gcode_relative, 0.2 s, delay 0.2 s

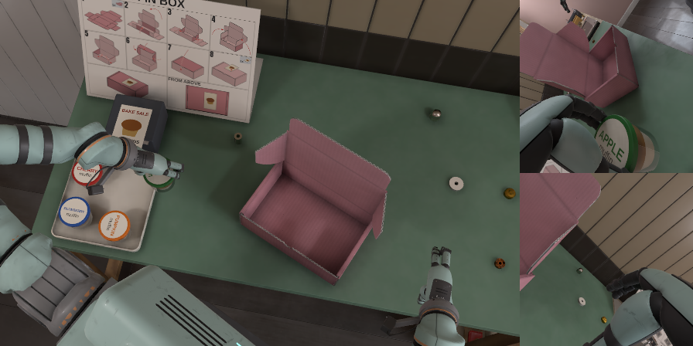R 449 -244 215, 33 9 -94, 91 24 34, 81, tips 13 -11 103, 18 90 104, 3 89 105. L 334 333 157, 16 10 -98, -52 86 1, 65, tips 13 0 105, 18 -77 106, 3 -78 106. Base. Camera 69 -109 1347, 30 21 -93, 57 -82 0

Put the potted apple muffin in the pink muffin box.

T2 G91 G1 X24.4 Y-38.7 Z-0.2 A0.2 B0.2 C-2.1 S50.3
